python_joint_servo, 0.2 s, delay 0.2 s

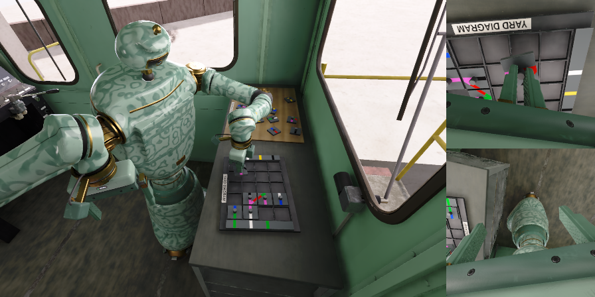R joints 153 74 -107 122 -115 141 -144, 363 -340 250, 0 1 -100, -64 -77 0, 110. L joints 89 16 -71 103 133 -138 -30, 456 28 78, -1 0 -100, -24 97 0, 11. Torso joints 239. Base. Camera 707 -410 662, -43 58 -69, 83 56 -5
right.servo_j([2.665, 1.286, -1.860, 2.123, -2.003, 2.456, -2.505])
right.gripper.move(0.110)
left.servo_j([1.549, 0.274, -1.236, 1.802, 2.318, -2.401, -0.525])
left.gripper.move(0.011)
torso.move(0.239)
base.move(0.000, 0.000, 0.000)

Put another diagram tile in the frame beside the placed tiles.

right.servo_j([2.666, 1.286, -1.859, 2.123, -2.002, 2.456, -2.505])
left.servo_j([1.461, 0.117, -1.201, 1.667, 2.220, -2.455, -0.686])
left.gripper.move(0.000)
